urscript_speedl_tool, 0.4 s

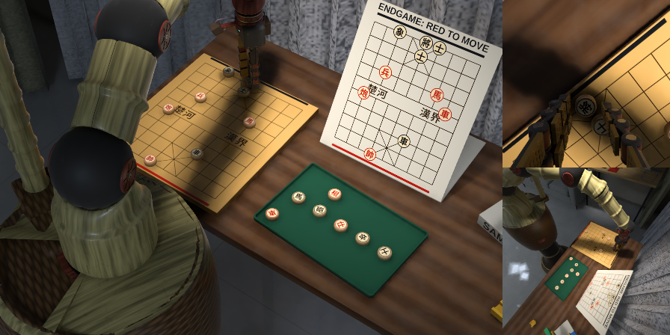R -42 1392 1546, 0 100 0, 28 0 -96, 40. Base. Camera 1449, -2 75 67, 100 3 0

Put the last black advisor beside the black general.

speedl(in_tool([0.044, 0.159, -0.140, 0.01, 0.00, -0.04]), a=5)
rq_move(178)
set_base([0.000, 0.000, 0.000])
